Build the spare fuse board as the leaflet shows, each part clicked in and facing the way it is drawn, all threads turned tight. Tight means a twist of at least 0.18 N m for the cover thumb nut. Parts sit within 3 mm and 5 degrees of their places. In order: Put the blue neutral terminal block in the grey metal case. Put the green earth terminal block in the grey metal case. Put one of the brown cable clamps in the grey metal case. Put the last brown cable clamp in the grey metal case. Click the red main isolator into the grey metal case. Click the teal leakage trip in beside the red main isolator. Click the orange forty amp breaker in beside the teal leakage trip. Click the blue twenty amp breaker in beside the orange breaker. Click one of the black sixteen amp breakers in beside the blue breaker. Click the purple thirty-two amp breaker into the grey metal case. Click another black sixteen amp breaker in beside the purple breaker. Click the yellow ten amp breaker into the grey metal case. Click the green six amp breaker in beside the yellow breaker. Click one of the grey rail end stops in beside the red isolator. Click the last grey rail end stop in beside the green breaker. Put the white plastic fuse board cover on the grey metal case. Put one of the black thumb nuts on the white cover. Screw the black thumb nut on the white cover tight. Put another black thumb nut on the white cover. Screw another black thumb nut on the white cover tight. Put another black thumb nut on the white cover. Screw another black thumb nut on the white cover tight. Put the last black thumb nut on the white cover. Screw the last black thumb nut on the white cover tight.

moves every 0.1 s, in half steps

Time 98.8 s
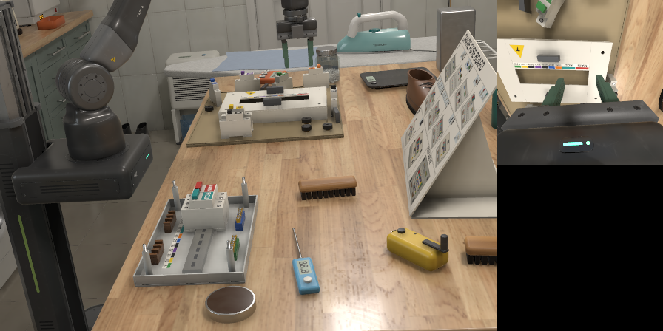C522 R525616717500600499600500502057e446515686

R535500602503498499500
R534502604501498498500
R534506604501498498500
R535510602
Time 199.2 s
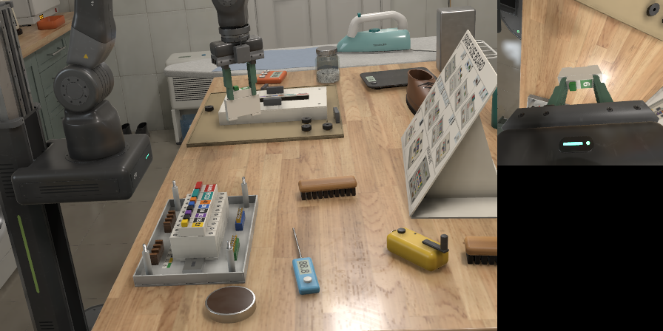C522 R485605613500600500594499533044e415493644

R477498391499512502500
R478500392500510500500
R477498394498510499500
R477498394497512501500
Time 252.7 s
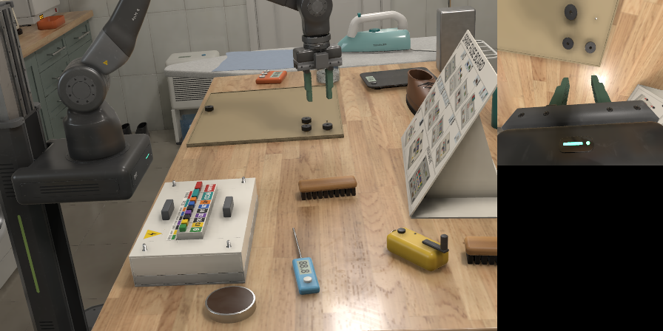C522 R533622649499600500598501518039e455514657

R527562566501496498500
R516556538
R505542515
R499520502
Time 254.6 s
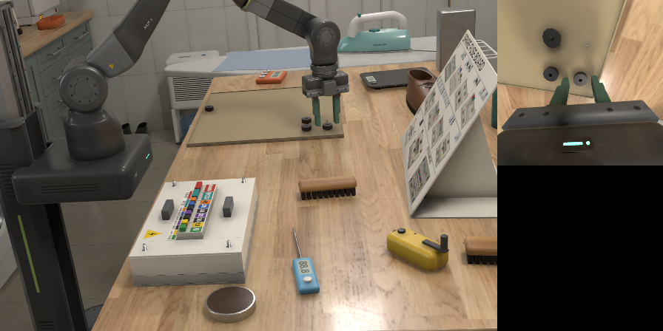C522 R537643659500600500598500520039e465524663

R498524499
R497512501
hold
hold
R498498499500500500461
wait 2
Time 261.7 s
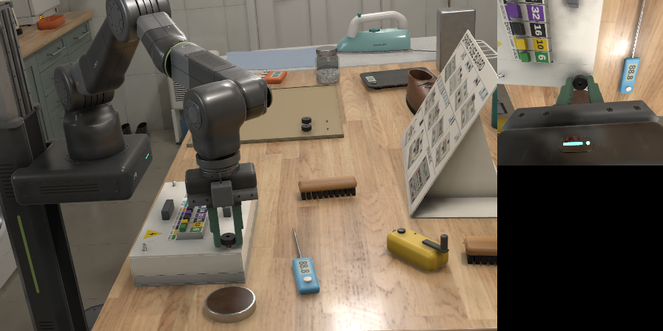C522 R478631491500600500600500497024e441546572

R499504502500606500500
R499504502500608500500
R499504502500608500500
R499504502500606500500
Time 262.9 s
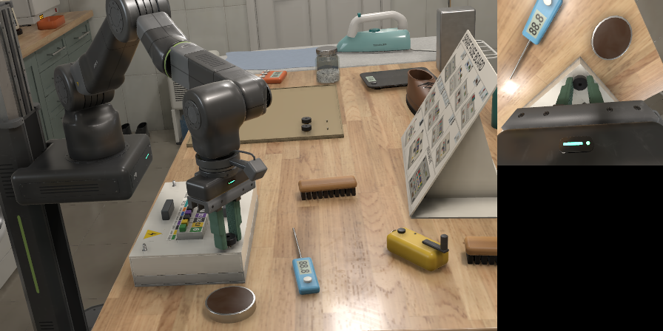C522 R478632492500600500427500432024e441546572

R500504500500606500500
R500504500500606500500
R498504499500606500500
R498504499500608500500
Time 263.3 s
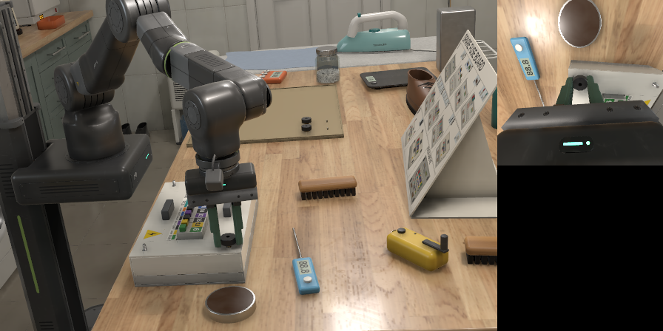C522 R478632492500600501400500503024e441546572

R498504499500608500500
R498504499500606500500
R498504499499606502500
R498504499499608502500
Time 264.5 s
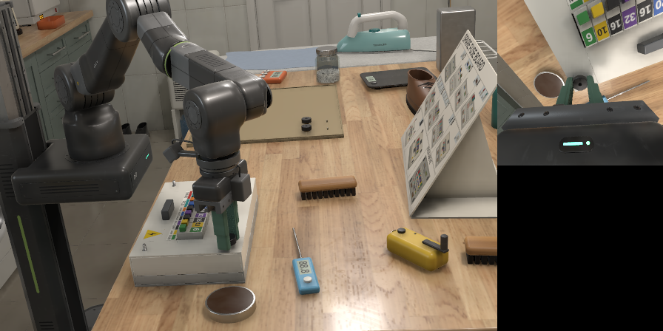C522 R478632492500600500540500592024e441545572

hold
R497502501500500500511
hold
hold
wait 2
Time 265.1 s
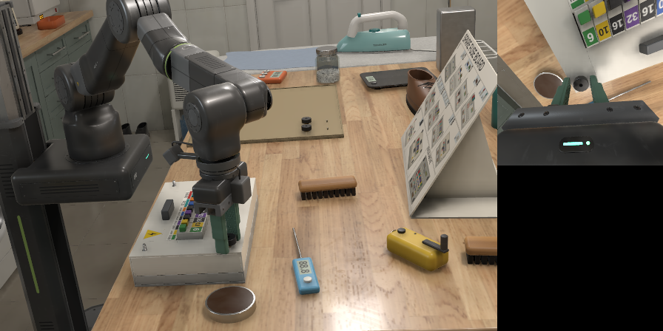C522 R478632491500600500540500592035e441546572

hold
R499496502498478499500
R499498502500436500500
R498498503500406500500
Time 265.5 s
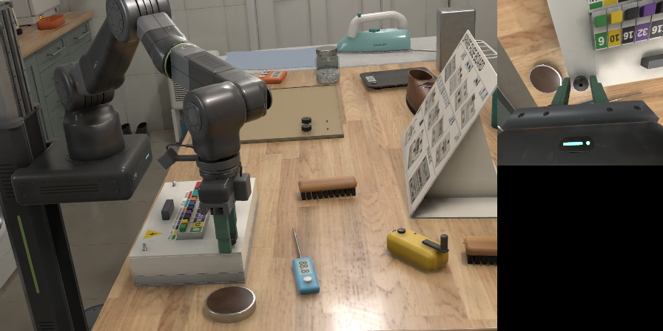C522 R478632491500600500510500600035e441546572

R498498503500396500500
R499496502500394500500
R499498502500394500500
R499500502500394500500
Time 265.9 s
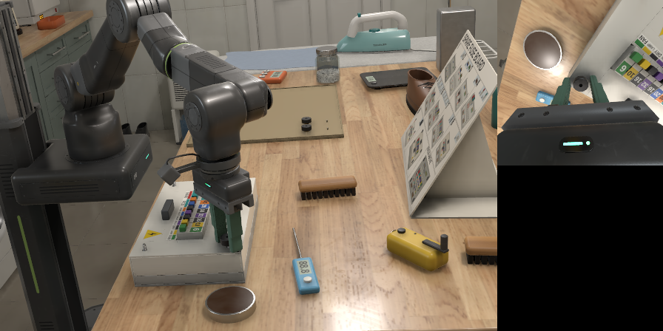C522 R478632491500600500437500577035e441546572

R498498503500394500500
R498498503500394500500
R499496502500396500500
R499498502500396500500
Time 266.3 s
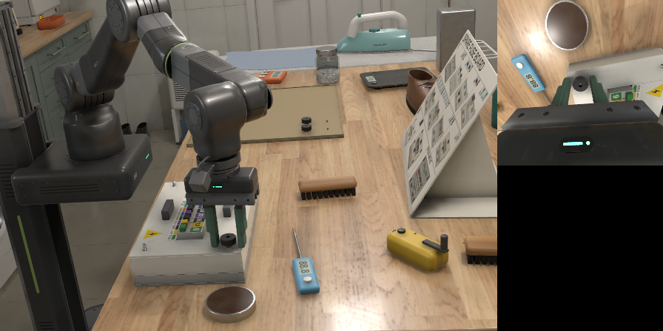C522 R479632491500600500401500510035e441546572

R499498502500394500500
R498498503500394500500
R496498502500394500500
R497498501500394500500
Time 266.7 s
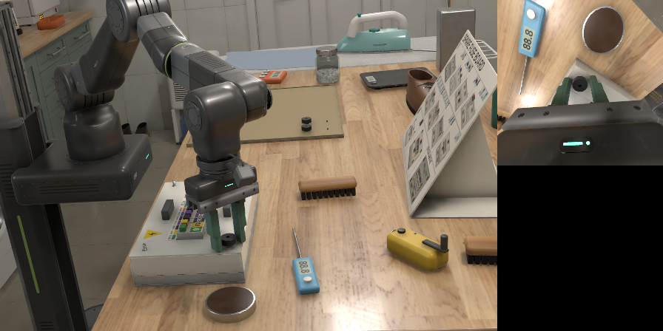C522 R478632491500600500423500436035e441545572

R499498502500396500500
R498498503500396500500
R498498503500394500500
R499496502500394500500
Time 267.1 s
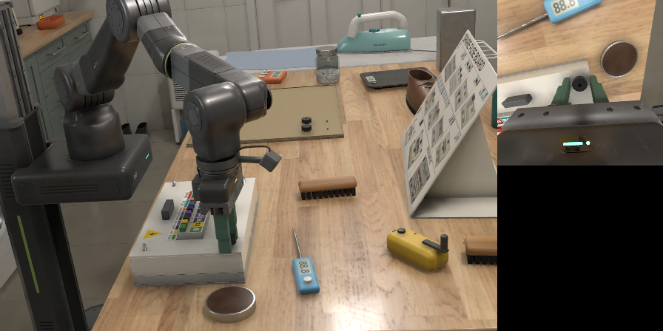C522 R478632491500600500490500400035e441546572

R499498502500394500500
R499498502500394500500
R498498503500396500500
R498498503500396500500
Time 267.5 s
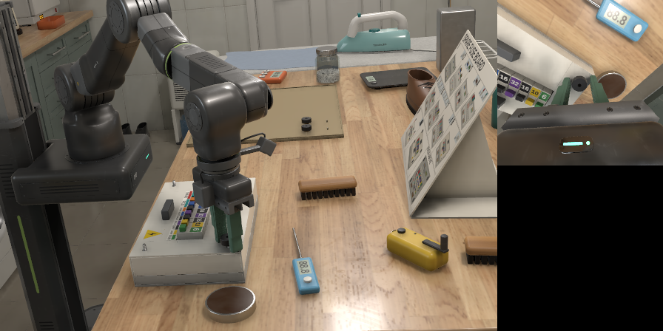C522 R478632491500600500563501423035e442546572

R499498502498394499500
R499498502498394499500
R496496502500394500500
R497498501500394500500
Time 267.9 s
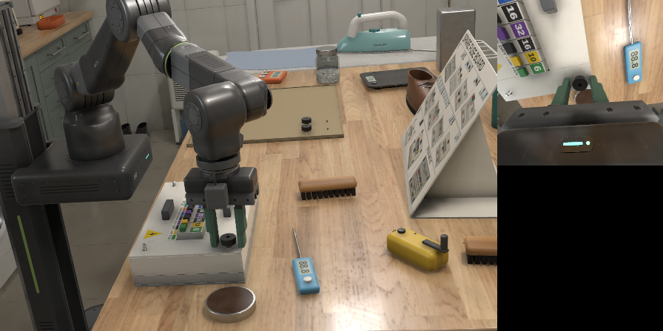C522 R478632491500600500600500491035e441545572

R499498502500396500500
R499498502500418500500
R498496503500460500500
hold
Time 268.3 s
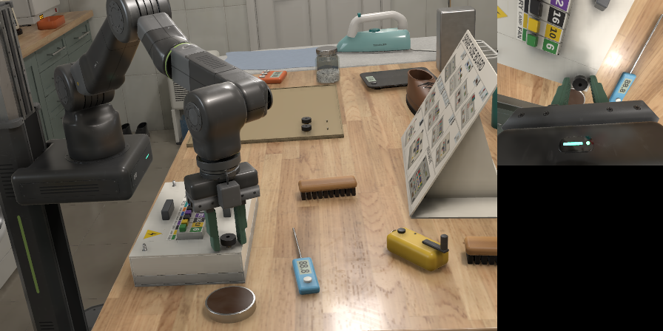C522 R478632491500600500593500537035e441546572

hold
R499498502500500500494
hold
hold
R498498503500500500494
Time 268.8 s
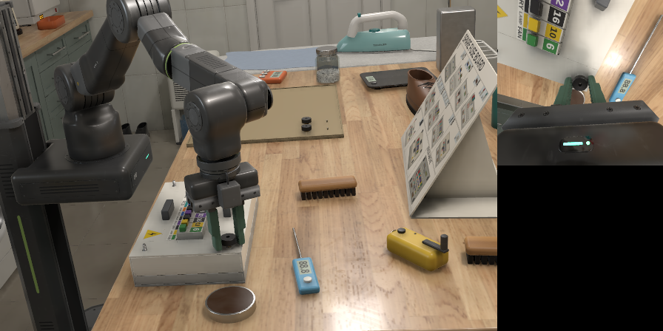C522 R478632491500600500593500537029e441546572

hold
R498498503500500500494
hold
hold
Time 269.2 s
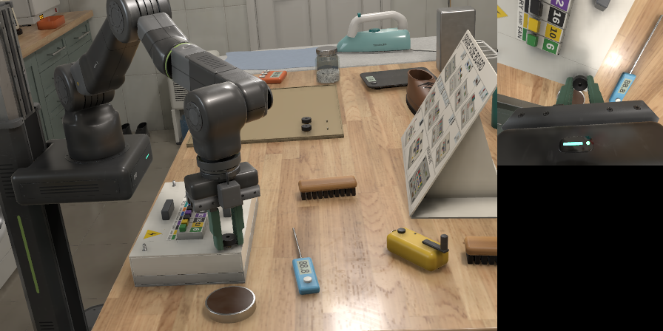C522 R479632491500600500593500537024e441546572

R499498502500524500500
R499498502500566500500
R499498502498594499500
R499498502498604499500
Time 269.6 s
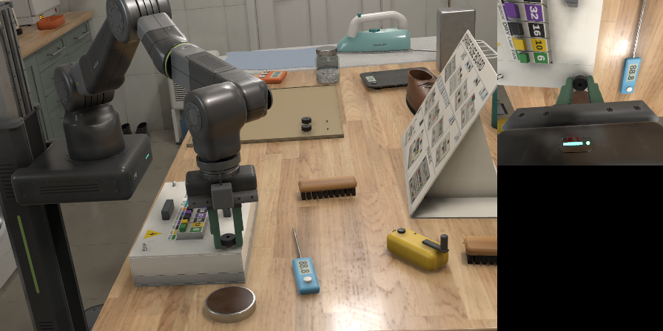C522 R478632491500600500600500497024e441546572

R499498502500606500500
R499498502500606500500
R499498502498606499500
R499498502500606500500
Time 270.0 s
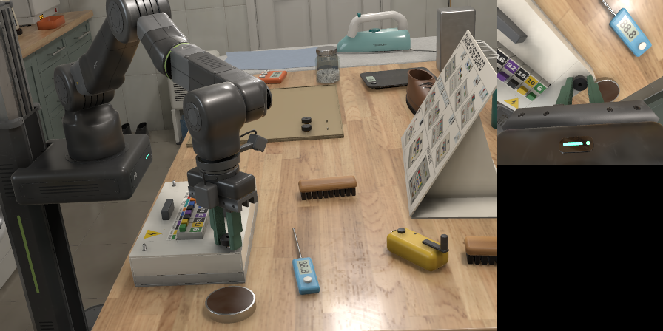C522 R478632491500600500568500427024e441546572

R499498502500606500500
R499498502498604499500
R500498500498604499500
R500498500500606500500
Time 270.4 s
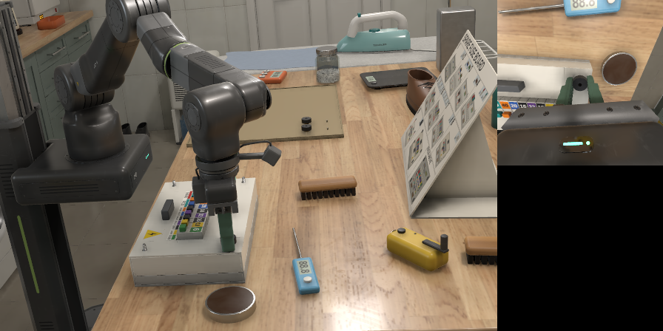C522 R478632492500600500497500400024e441546572

R500498500500606500500
R500498500500606500500
R500498500498606499500
R500498500497606501500
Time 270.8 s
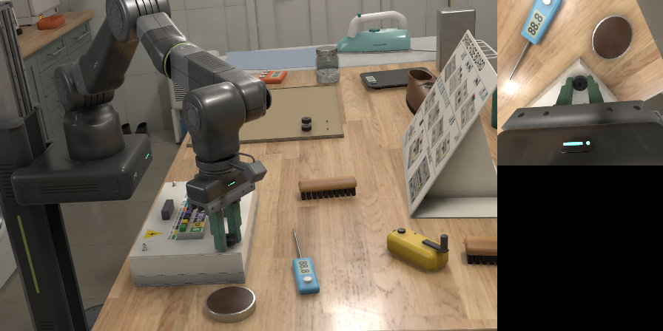C522 R478632492500600500427500432024e441545572

R500498500500606500500
R500498500500606500500
R498498499499604502500
R498496499499604502500
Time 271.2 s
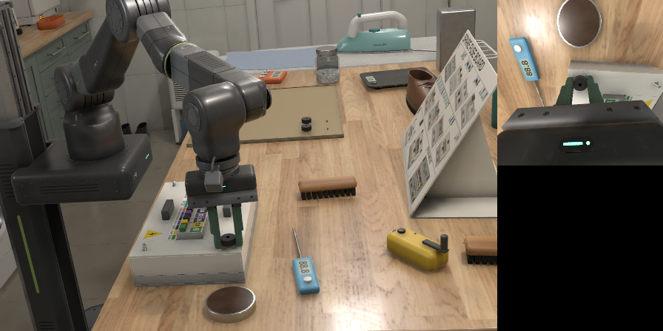C522 R478632492500600500400500503024e441545572

R498496499500606500500
R498496499500606500500
R498496499499606502500
R498496499499606502500
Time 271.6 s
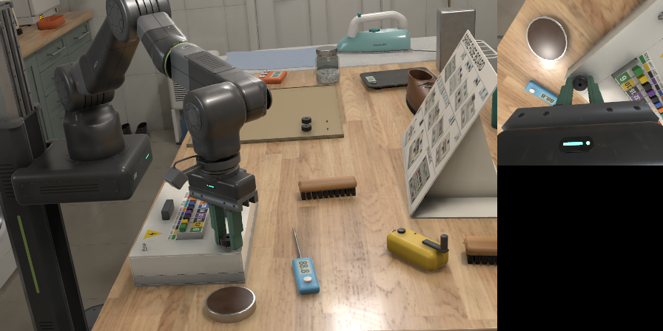C522 R479632492500600500432500573024e441545572

R498496499500606500500
R497496501500606500500
R497496501500606500500
R497496501500604500500
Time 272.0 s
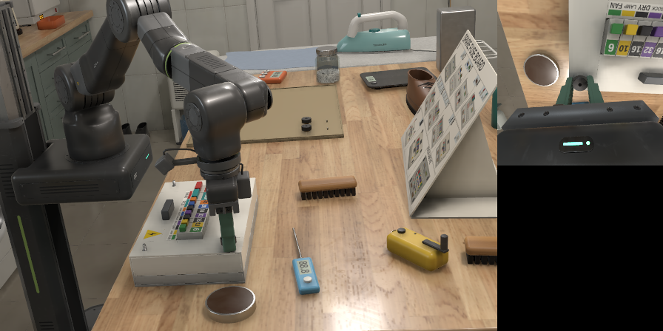C522 R479632492500600500504500600024e441546572

R497496501500582500500
R497496501500540500500
hold
hold
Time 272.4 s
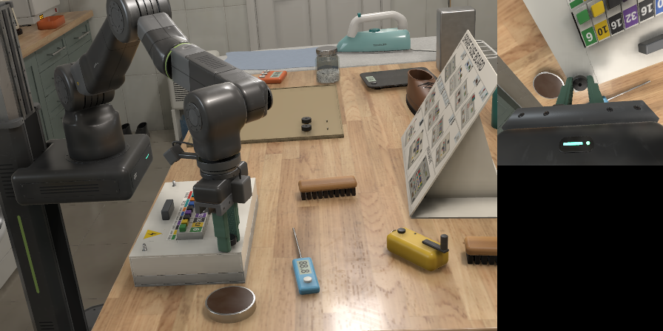C522 R479632491500600500540500592024e441546572

R497496501500500500511
hold
hold
hold
hold
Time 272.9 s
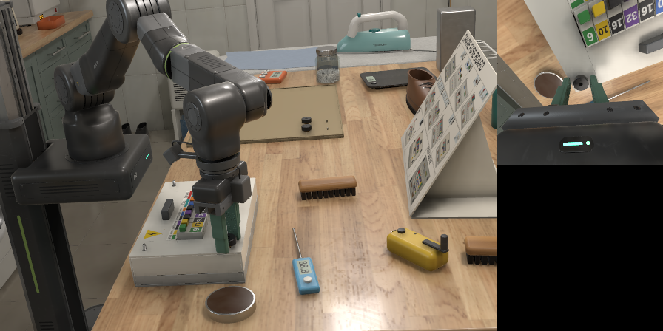C522 R478632491500600500540500592035e441546572

hold
R498498503500492500500
R498498503500456500500
R498498503498418499500
R499498502498400499500
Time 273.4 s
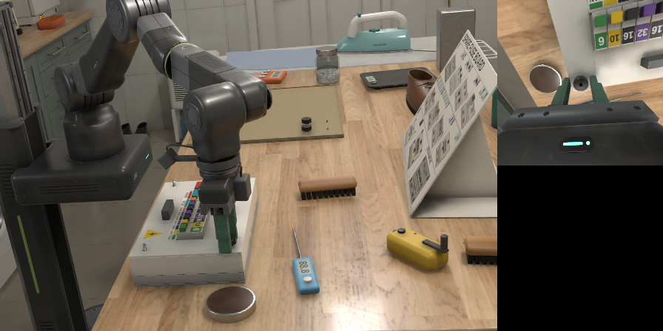C522 R478632491500600500510500600035e441545572

R499498502500396500500
R499498502500394500500
R499498502500394500500
R498496503500394500500
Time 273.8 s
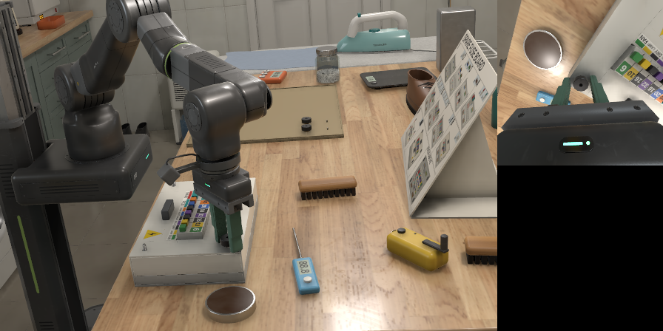C522 R479632491500600500437500577035e441546572

R498498503500394500500
R498498503500394500500
R499498502500394500500
R499498502500396500500
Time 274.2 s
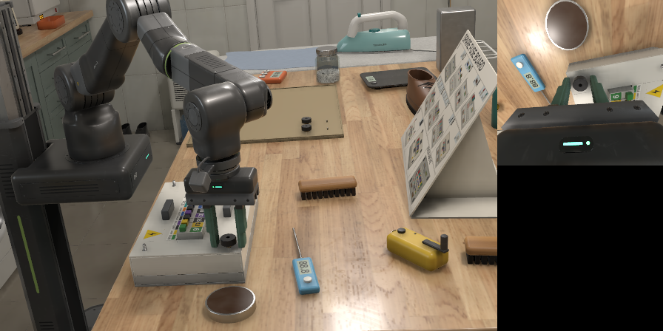C522 R479632491500600500400500509035e441546572

R499498502500396500500
R496498502500394500500
R496498502500394500500
R498496503500394500500
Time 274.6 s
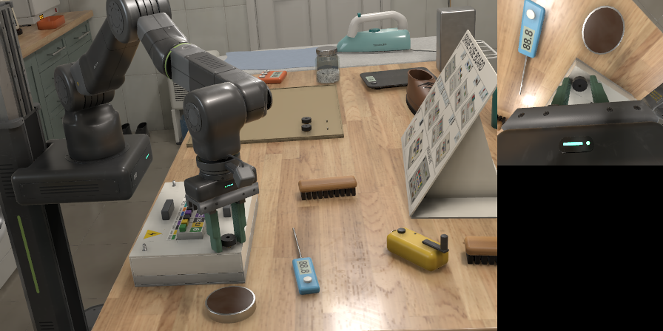C522 R478632491500600500423500436035e441546572

R499496502500394500500
R499498502498396499500
R499500502500396500500
R498498503500394500500
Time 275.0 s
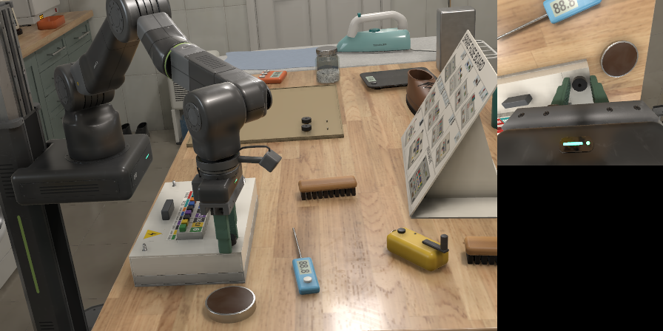C522 R478632491500600500490500401035e441546572

R499498502500394500500
R496496502500394500500
R498498503500394500500
R499498502500396500500
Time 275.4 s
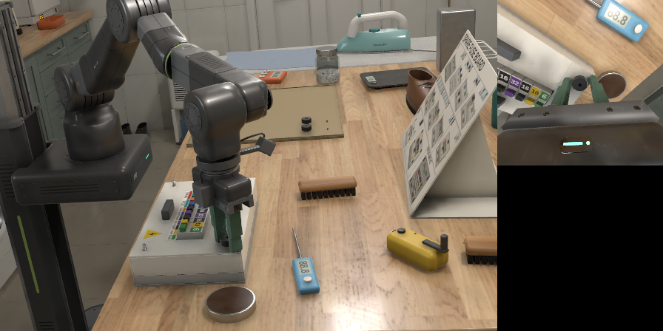C522 R478632491500600500564501423035e441546572

R499498502498396499500
R499498502498394499500
R498496503500394500500
R499498502500394500500
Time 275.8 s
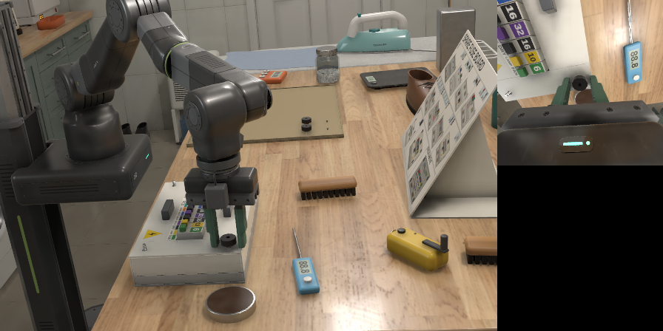C522 R478632491500600500600500490035e441545572

R499498502500402500500
R497498501500438500500
hold
hold
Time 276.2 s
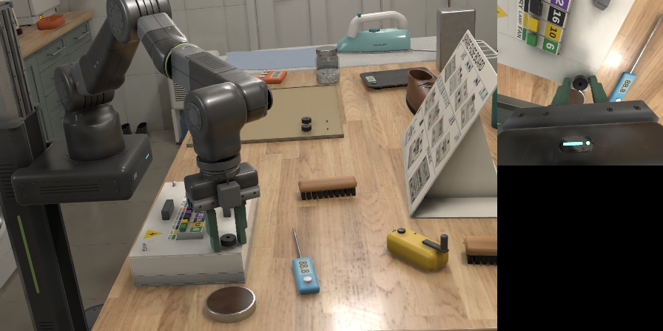C522 R478632491500600500593500537035e441546572

R498496503500500500494
hold
hold
hold
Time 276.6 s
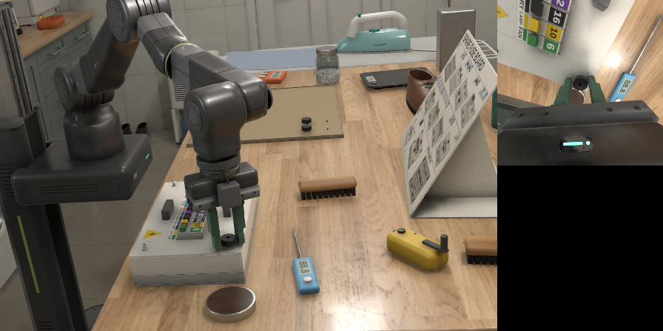C522 R478632491500600500593500537029e441546572

R499498502500500500494
hold
R499498502498500499494
hold
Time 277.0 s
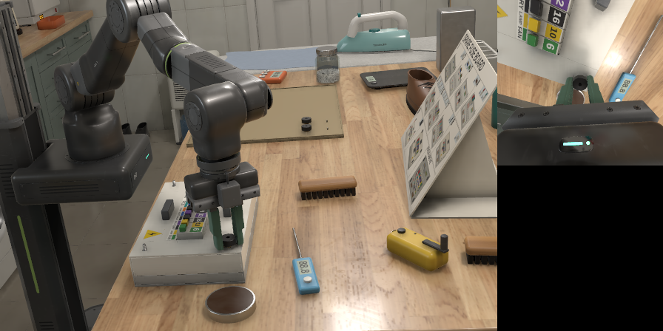C522 R479632491500600500593500537024e441546572

R499498502500508500500
R499498502500544500500
R499498502500584500500
R499498502500602500500
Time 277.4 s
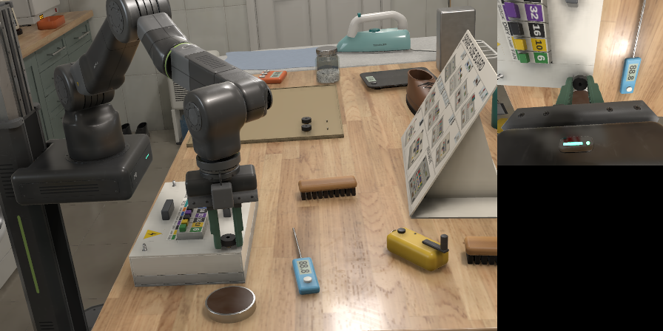C522 R478632491500600500600500496024e441546572

R499498502500606500500
R499498502500606500500
R499498502500606500500
R499498502500606500500
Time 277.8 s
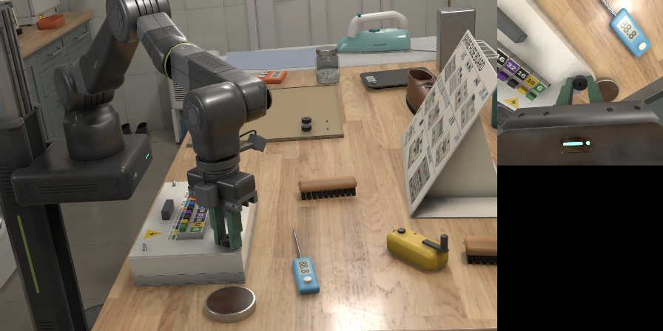C522 R478632491500600500568500427024e441546572

R499498502500606500500
R499498502500606500500
R500498500500606500500
R500498500500606500500
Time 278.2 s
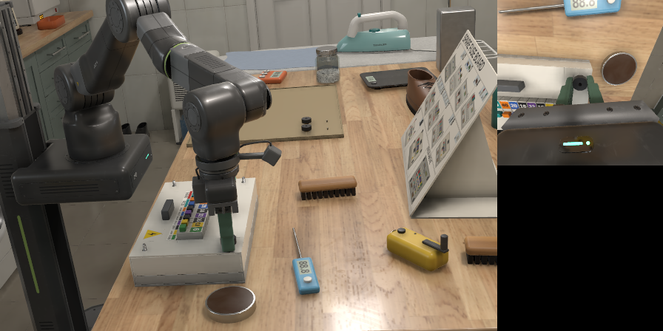C522 R478632492500600500497500400024e441546572

R500498500500606500500
R500498500500606500500
R500498500500606500500
R500498500500608500500
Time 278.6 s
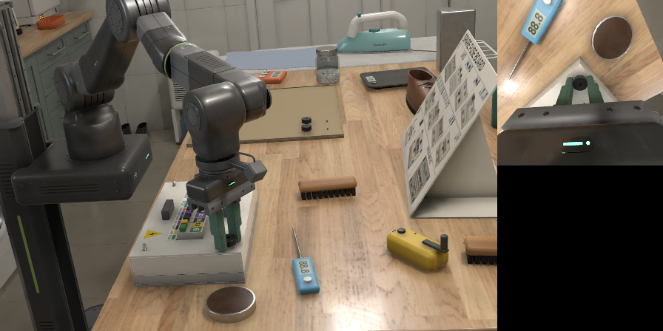C522 R478632492500600500427500431024e441546572

R500498500500608500500
R500498500500606500500
R500498500500606500500
R498498499500606500500
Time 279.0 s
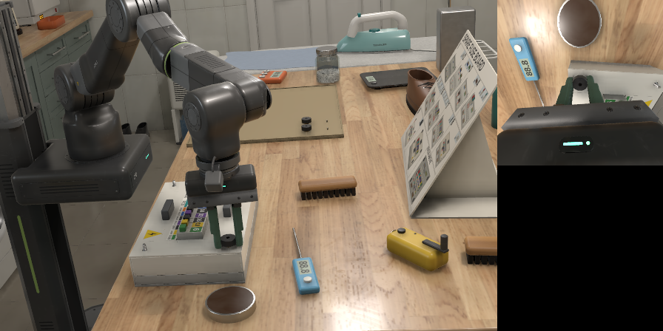C522 R478632492500600500400500503024e441545572

R498498499500606500500
R498498499500606500500
R498498499500606500500
R498496499500606500500
